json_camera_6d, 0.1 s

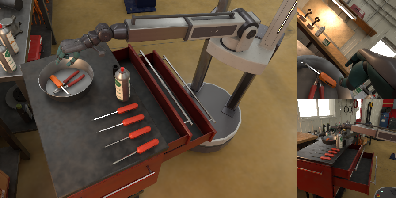R -385 -162 1077, -59 62 52, -68 -3 -73, 20, tips 15 20 122, 15 74 123, 7 36 87, -9 32 79, -19 32 71. Camera 1902, 6 -59 -80
{"arm": {"position": [-0.385, -0.162, 1.077], "rotation": [0.435, 0.786, -0.439, -0.681, -0.031, -0.732], "gripper": 0.020, "thumb": [0.015, 0.020, 0.122], "index": [0.015, 0.074, 0.123], "middle": [0.007, 0.036, 0.087], "ring": [-0.009, 0.032, 0.079], "little": [-0.019, 0.032, 0.071]}}

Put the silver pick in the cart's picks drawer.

{"arm": {"position": [-0.400, -0.159, 1.077], "rotation": [0.446, 0.786, -0.429, -0.683, -0.010, -0.730], "gripper": 0.019, "thumb": [0.015, 0.020, 0.122], "index": [0.015, 0.074, 0.123], "middle": [0.007, 0.036, 0.087], "ring": [-0.009, 0.031, 0.079], "little": [-0.018, 0.032, 0.071]}}
